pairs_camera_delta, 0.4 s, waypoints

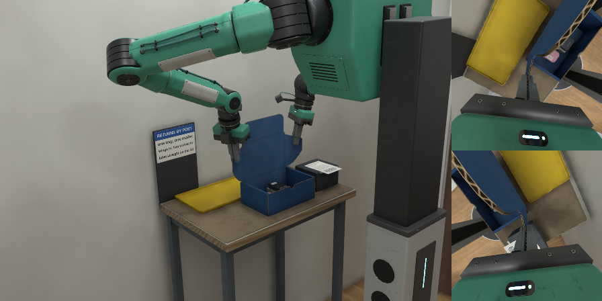R 251 -34 1724, -17 95 26, -27 -30 92, 2. L 32 25 1563, 14 86 49, 86 14 -49, 2. Base. Camera 699, -4 -95 -32

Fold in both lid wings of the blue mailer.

R: position x=+1 y=+8 z=-21 rotation rx=+1.6 ry=+25.8 rz=+9.2 grip=+1 | L: position x=+21 y=+3 z=-7 rotation rx=-0.3 ry=-25.8 rz=-8.8 grip=+1 | base forward=+0 left=+0 turn_left=+0.0
